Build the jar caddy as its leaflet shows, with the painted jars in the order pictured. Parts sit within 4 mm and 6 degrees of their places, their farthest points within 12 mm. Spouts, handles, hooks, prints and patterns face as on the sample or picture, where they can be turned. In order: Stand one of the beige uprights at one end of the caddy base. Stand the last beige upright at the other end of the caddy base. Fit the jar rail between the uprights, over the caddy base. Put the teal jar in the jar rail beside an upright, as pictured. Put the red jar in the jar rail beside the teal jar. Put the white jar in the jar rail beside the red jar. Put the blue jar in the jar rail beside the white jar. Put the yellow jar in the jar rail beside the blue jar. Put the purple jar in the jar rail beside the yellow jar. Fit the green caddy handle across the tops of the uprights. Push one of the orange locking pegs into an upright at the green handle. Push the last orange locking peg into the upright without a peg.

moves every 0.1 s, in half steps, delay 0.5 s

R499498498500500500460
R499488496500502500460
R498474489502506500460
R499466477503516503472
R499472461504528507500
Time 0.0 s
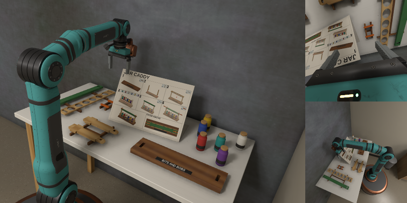C526 R465614570500600500417500555110

R500488449504538509500
R500506438504544511500
R499520436504548511500
R499528434504548511500
R499534434504548511500
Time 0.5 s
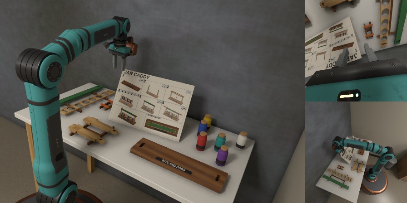C526 R465610568498600501421498562048

R499538434501548513500
R497542434501550513500
R499546434501550515500
R499548434499548514500
R499552434499548514500
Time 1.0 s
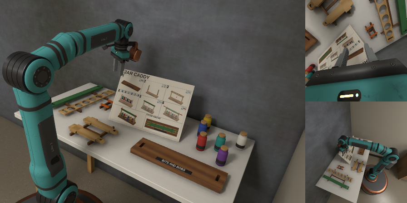C526 R465614555491599506446490584048

R499556434497548514500
R497558434499548514500
R497560434496546516500
R499564436496546516500
R499568436494546517500
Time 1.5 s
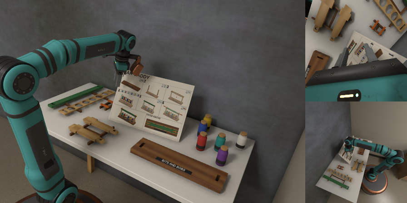C526 R465623543484598510477487596048

R499572434494548517500
R499576434494546517500
R499582434494546517500
R500588440494542517500
R499590446492536515500
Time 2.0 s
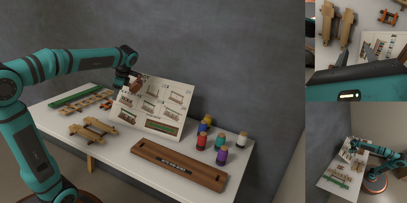C526 R465636529477596515512488599048

R497582460493528511500
R498568475
R499546485498508501500
R500524492500504500500
hold
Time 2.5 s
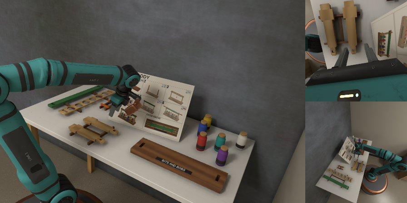C526 R465653516470594519545496589048

hold
hold
hold
hold
hold
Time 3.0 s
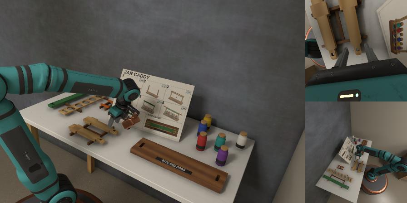C526 R465665512469593520554500584048

R499496498
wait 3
R500514500
R500528500500498502500
R500542500
R500546500
R498542500
R500532500
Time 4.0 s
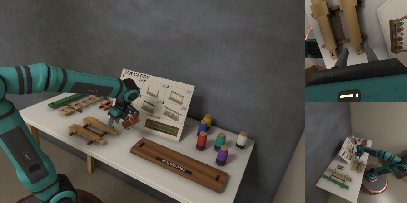C526 R465664512469593520554500584048

R499518498
R499508498
hold
R500500500500500500460
R500498500500500500460
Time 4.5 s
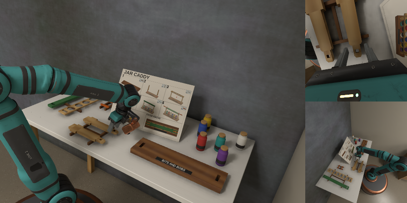C526 R465672512468593520553500585048

R500498498500500500460
R499498498500500498477
hold
hold
R498498500500500500500
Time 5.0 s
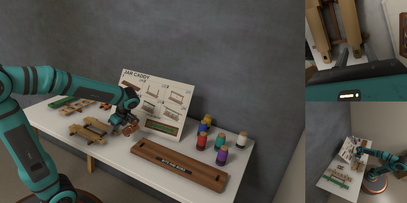C526 R465675512468593520553500585043

hold
hold
R500480498
R501460496
R508436492499500498500
R520422484496500493500
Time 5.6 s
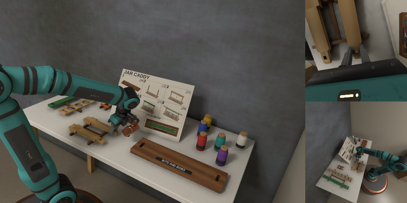C526 R465675512468593520553500585023

R546414470491500486500
R571412453485500476500
R591418439482500471500
R603424430479500466500
R610432426478500464500
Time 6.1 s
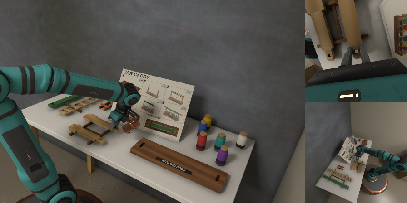C526 R466668512469593519553500585023

R615436425476500463500
R617438423476500461500
R618440421474500461500
R620442422475498459500
R620444420475498459500
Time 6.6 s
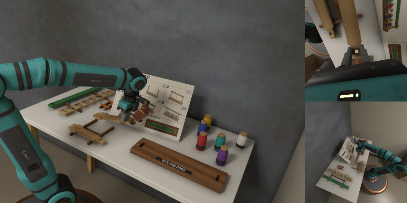C526 R485650500489599508553499585023

R620444420475500459500
R620446420475500459500
R622448420475500459500
R622450420475498459500
R622452418475500459500
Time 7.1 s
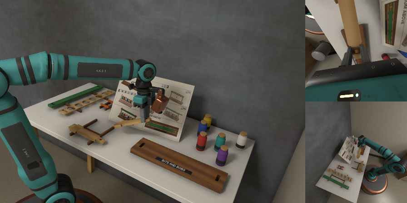C526 R510638484517598491553499585023

R622454418473500459500
R622456418473500459500
R624458419473498459500
R624460421473498459500
R622464420473498457500
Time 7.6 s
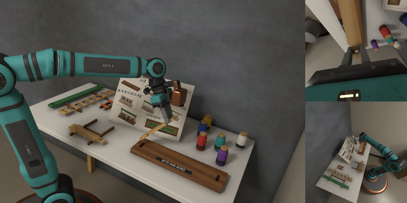C526 R532629470541588476552499585023

R620472422473498457500
R615480423475498459500
R603494432478498464500
R585506444482500471500
R558520463487500478500
